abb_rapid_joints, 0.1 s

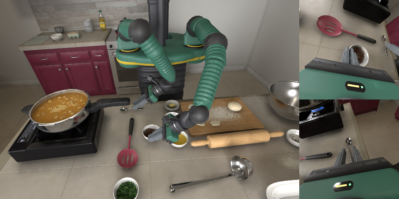R joints -11 72 33 117 -74 82 17, 306 -184 34, 2 -82 -58, -100 -3 0, 26. L joints 2 84 34 53 12 56 -94, 554 -105 36, -22 -68 -70, -97 11 21, 5. Torso joints 795. Base. Camera 1044 -106 626, -80 1 -60, 5 100 -5
T_ROB_R: MoveAbsJ [-11.0,71.8,32.7,117.4,-73.9,82.3,16.6], vmax, fine, tool0;
T_ROB_R: g_MoveTo 25.6;
T_ROB_L: MoveAbsJ [2.1,84.4,34.1,52.8,12.1,56.5,-94.0], vmax, fine, tool0;
T_ROB_L: g_MoveTo 4.7;
Set_torso [794.9];
Set_base [0.0,0.0,0.0];

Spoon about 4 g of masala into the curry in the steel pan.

T_ROB_R: MoveAbsJ [-11.2,72.2,32.6,117.2,-74.0,82.2,16.7], vmax, fine, tool0;
T_ROB_R: g_MoveTo 19.6;
T_ROB_L: MoveAbsJ [2.1,84.4,34.1,52.8,12.1,56.4,-93.9], vmax, fine, tool0;
T_ROB_L: g_MoveTo 0.1;
Set_base [-0.1,0.1,0.0];
